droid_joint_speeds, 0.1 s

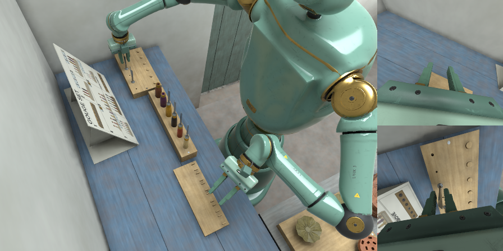R joints 54 61 -58 67 102 -92 -59, 477 -516 856, 0 1 -100, -100 1 0, 20. L joints 45 55 -72 138 37 -113 -54, 438 246 965, 78 19 -60, 25 -97 1, 36. Torso joints 361. Base. Camera 688 425 1814, -28 -45 -85, -89 45 6

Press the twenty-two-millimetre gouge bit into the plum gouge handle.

[0.00, 0.00, 0.00, -0.01, 0.00, 0.00, 0.00, 1.00, 0.00, 0.00, 0.00, 0.00, 0.00, 0.00, 0.00, 0.67, 0.000, 0.000, 0.000, 0.00]
